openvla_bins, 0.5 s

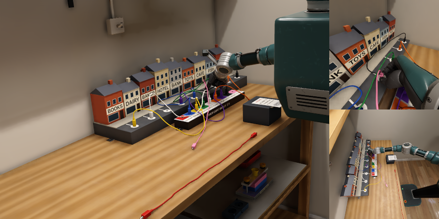R 196 -97 1737, -47 70 54, 44 -34 83, 0, tips 14 37 125, 17 57 127, 7 45 63, -10 43 56, -22 42 51. Base. Camera 550, -8 -94 -32

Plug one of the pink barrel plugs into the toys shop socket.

128 123 127 128 128 128 1 128 128 128 128 128 128 128 128 128 128 128 128 128 128 128 128 128 128
